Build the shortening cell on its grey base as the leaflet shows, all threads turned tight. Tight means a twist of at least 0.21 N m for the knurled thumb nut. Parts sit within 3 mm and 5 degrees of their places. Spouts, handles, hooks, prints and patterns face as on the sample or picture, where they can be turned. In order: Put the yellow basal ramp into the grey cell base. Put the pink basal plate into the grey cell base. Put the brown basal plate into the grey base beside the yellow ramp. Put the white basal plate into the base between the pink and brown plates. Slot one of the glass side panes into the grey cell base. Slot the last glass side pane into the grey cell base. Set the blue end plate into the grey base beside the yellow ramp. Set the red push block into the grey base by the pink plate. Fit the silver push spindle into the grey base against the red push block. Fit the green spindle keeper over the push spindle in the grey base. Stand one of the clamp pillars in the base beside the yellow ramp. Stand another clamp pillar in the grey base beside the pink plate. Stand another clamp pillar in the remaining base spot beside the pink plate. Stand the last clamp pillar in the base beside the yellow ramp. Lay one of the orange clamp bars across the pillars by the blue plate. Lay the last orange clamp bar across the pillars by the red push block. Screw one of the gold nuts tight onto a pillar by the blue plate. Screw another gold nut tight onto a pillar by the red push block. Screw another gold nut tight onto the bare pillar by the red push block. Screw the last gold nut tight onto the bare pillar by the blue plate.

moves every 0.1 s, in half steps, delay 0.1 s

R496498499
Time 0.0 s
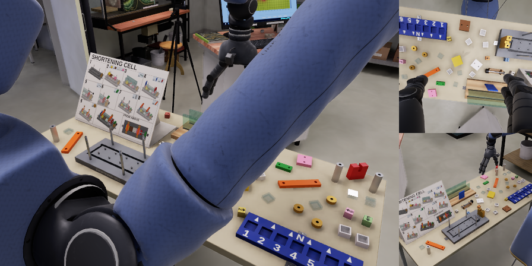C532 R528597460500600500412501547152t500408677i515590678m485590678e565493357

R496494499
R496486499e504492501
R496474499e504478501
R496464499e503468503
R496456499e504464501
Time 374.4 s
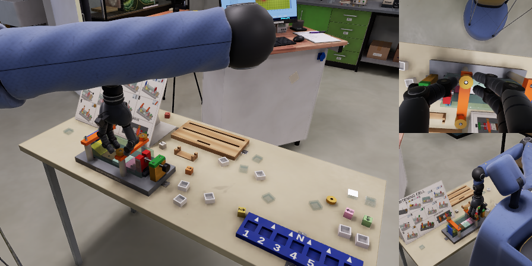C532 R436645458498600501408498539032t500472676i515526678m485527678e519533393

R497498501501408498500
R497498501500408500500e499498496
R497496503500408500500
R497496503500406500500
R495498502500406500500e498496506
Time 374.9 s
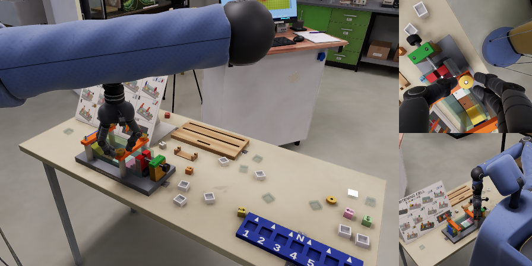C532 R436645458498600499411497454032t500472676i515526678m485527678e518532394

R496498501501404498500
R496496501501404498500
R494498500500404500500e499498504
R494498500500404500500
R494496500500406500500
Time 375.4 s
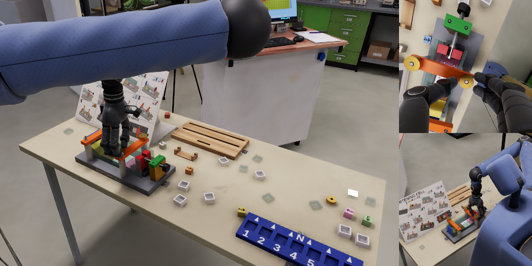C532 R435645459499600497484497401032t500472676i515526678m485527678e517530398

R494496498500406500500e499496502
R494498498500404500500
R494498498501404498500
R495498496501406498500e500500500
R497496497500406500500
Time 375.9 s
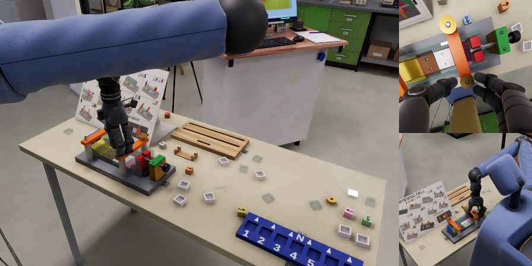C532 R434645459502600497568497427032t500472676i515526678m485527678e516529401

R496496499500404500500e503496491
R495498496500404500500
R495498496500404500500
R497498497500406500500e502500488
R499498497500406500500
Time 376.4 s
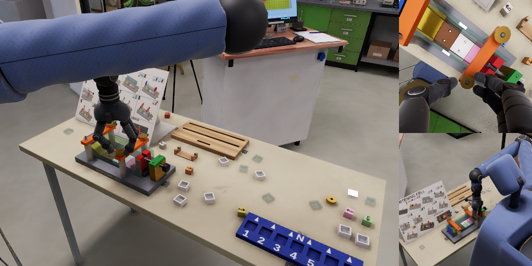C532 R434645458503600499600497509032t500472676i515526678m485527678e516529402

R497500497500410500500e503492484
R497502497500416500500e499472489
R499500497501428498500
R498498499500458500500
hold
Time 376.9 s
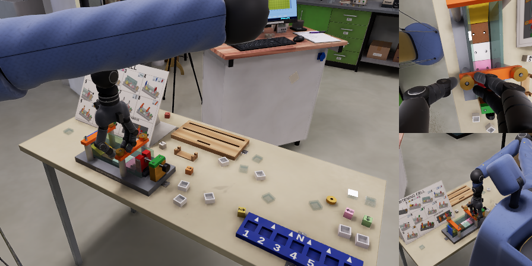C532 R434646457503600501566497575032t500472676i515526678m485527678e516524401

hold
hold
Rt500504500i500496500m500495499e497486497
R496498499501504498500m500494499e499478497
Rt500504500i500496500m500494500e499480497
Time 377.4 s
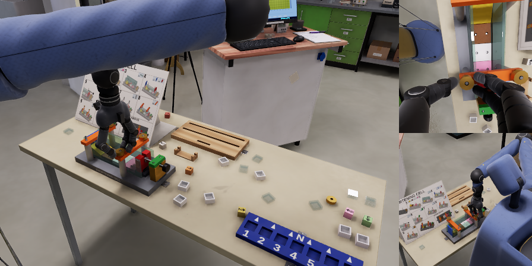C532 R435646458503600501565497576029t500474676i515525678m485525678e516523401

R496496499500506500500t500504500i500496500m500501500e497482497
R496496499500510500500t500502499i500499499m500498499e500492494
R496498499500516500500t500506497i500496498m500494497e503502492
R498498499500532500500t500507497i500494498m500491497
R496498501500552500500t500505498i500496499m500493498
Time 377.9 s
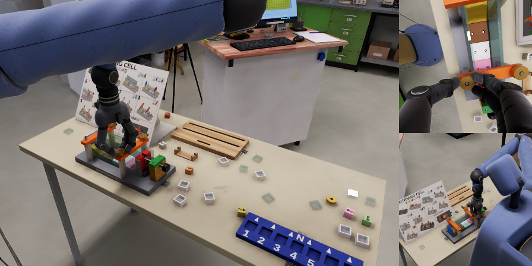C532 R435646457503600501573497568021t500479675i515521677m485523677e514519402

R496496501500574500500t500506498i500495499e500502500
R496496501500588500500t500507498m500494499
R496496501500594500500t500509497i500494498m500493498e501504498
R497496501500596500500t500510496i500492497m500491497
R497498501500594500500e501504496
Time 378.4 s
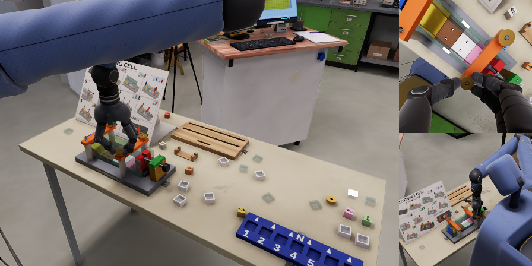C532 R434646458503600499600497498019t500479675i515521677m485522677e514519404

R497498501500592500500t500511496i500491497m500490497
R497496501500596500500
R498496499500596500500e505506487
R498496499500594500500
R498496499500596500500
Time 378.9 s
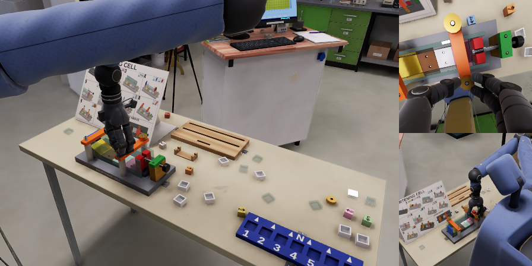C532 R435646459501600497561497420018t500479675i515520677m485521677e514520404

R498496499500598500500e506508481
R499498497500598500500
R497498497500594500500
R497496497500594500500e505508480
R497496497500596500500
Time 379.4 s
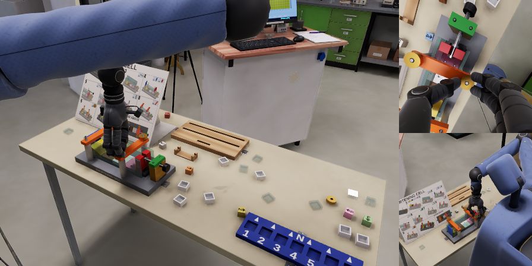C532 R436646459499600497474497403018t500479675i515520677m485521677e516522400

R497496497500596500500e505508480
R497496497500594500500
R496498499500594500500
R495498496500594500500e506508481
R495496496500596500500
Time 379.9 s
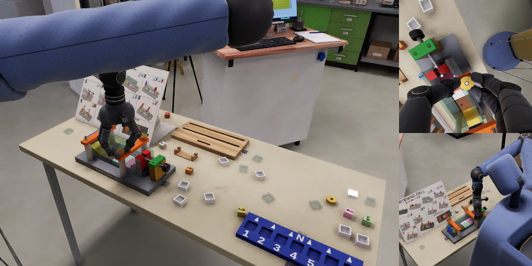C532 R436646458498600499408498461018t500479675i515519677m485521677e517524397

R494496498500596500500e506506483
R494498498500592500500
R494496498500590500500e504506489
R494496498500590500500
R494498498500590500500e503504492
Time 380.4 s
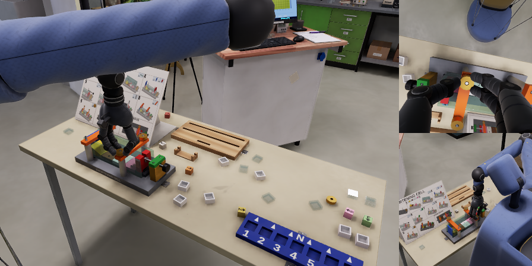C532 R436646457499600501412498547018t500479675i515519677m485521677e517524395

R494496498500590500500
R494496498500592500500e502502494
R494498498500592500500
R494496500500590500500e500502500
R494496500500588500500
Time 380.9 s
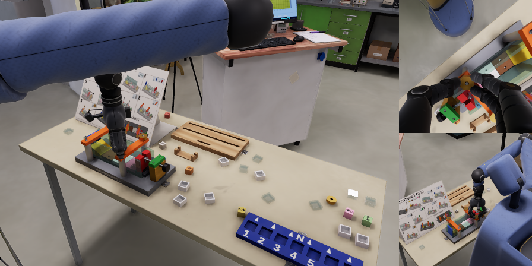C532 R435646457501600502479498598018t500479675i515519677m485521677e517525397

R494498500501564498500
R496496499503530499500
R496496499502514501500
R496498499500510500500
R496496501500510500500
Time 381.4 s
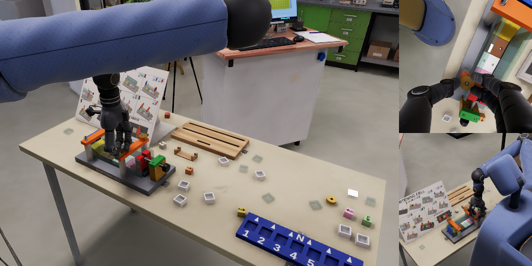C532 R435646457502600502520497598018t500479675i515520677m485521677e517525398

R496496501500510500500e503496492
R496498499500510500500
R496496499500510500500
R496496499500510500500
R496498499500512500500
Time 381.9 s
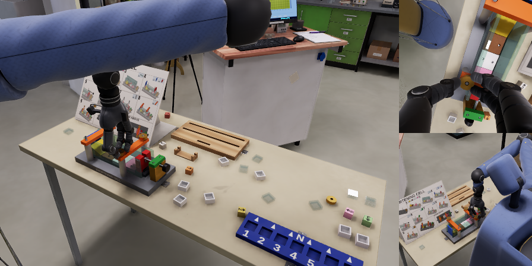C532 R435646457502600502530498595018t500479675i515520677m485521677e516524399

R496496499500512500500e504518489
R494498500500510500500e510542484
R494498500500510500500e513574479
R496496501500510500500e512594477
R498496499500508500500e510572476
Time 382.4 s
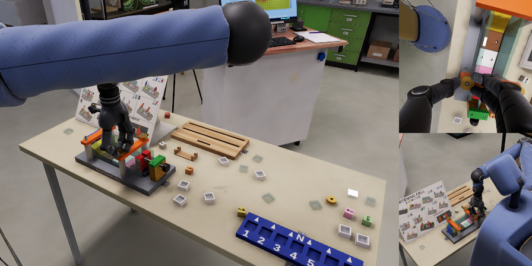C532 R435646457502600501540498592018t500479675i515520677m485521677e518533398

Re506538481
hold
R498496499501500498500
hold
Rm500492498
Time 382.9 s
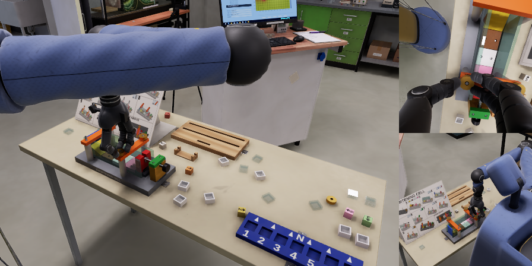C532 R435646457502600502542498591018t500479675i515520677m485521677e518542396

R498498499500498500500t500505498i500496499m500496499e501496490
R496496499500496500500t500499500i500501500m500501500e503484491
R496496499500482500500t500498500i500502500m500502500e500470494
R496496499500460500500t500497500i500503500m500503500e498456495
R498494499500438500500t500497500i500503500m500503500e499458489
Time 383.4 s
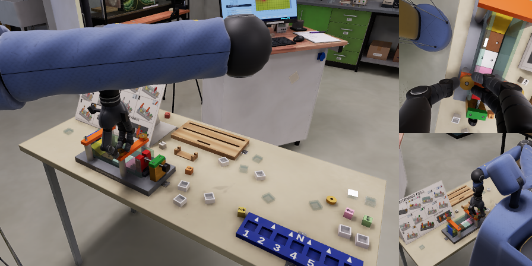C532 R435646457502600502532498595023t500477676i515522677m485523678e518538397

R498492499500420500500
R500494500500412500500
R501498498500410500500e506504477
R500496500500408500500t500499500i500502500m500501500
R499496502500408500500t500498500
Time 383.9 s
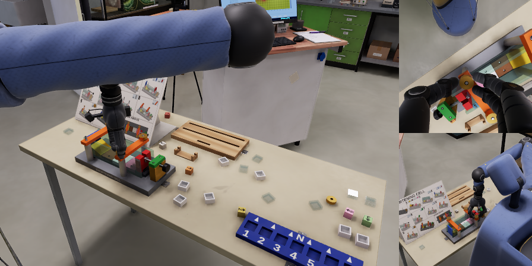C532 R435645457500600502455498589028t500475676i515524677m485525678e518533395

R497498501500408500500t500498501m500501500e503502486
R497498501500408500500t500498501i500501501
R497496501500408500500i500501501e501498492
R497498501500408500500
R497498501501408498500
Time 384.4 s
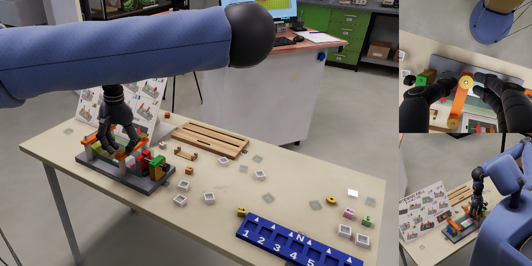C532 R436645458498600501403498522032t500472676i515527678m485526678e519532394

R497498501501410498500e504498495
R497498501500406500500
R495496502500404500500e499494502
R495496502500404500500
R495498502500406500500
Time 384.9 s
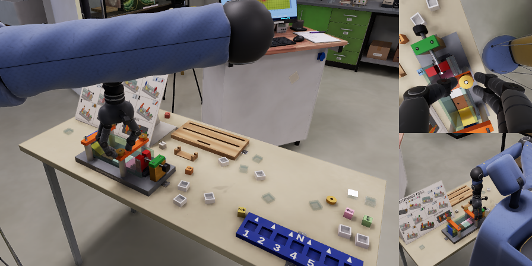C532 R436645458498600499422497438032t500472677i515527678m485526678e518531395

R496498501500406500500e499496504
R496496501500404500500
R494496500501404498500
R494498498501404498500e501498503
R494498498500404500500
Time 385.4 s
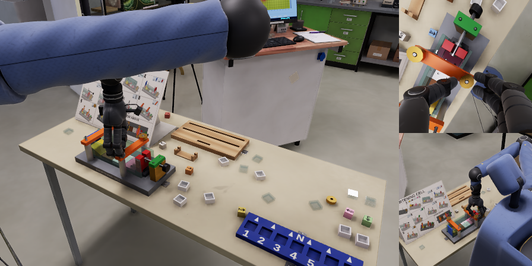C532 R435645459500600497502497400032t500472677i515527678m485526678e517530399

R494498498500406500500e500498500
R494498498500404500500
R494496498500404500500
R495498496500404500500e499498497
R497498497500404500500
